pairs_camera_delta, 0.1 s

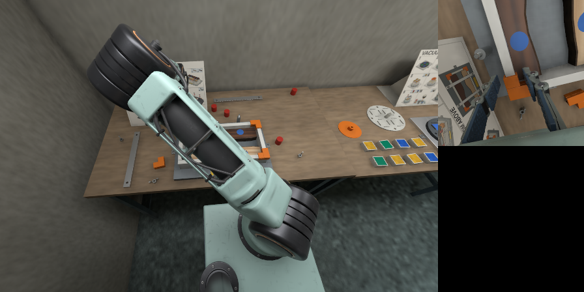R -155 -98 806, 0 54 84, 8 84 -53, 49. Base. Head -5 58. Camera 1553, 0 -53 -85

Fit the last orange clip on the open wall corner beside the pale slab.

position x=+0 y=-1 z=-2 rotation rx=-0.1 ry=+0.0 rz=+0.0 | base forward=+0 left=+0 turn_left=+0.0
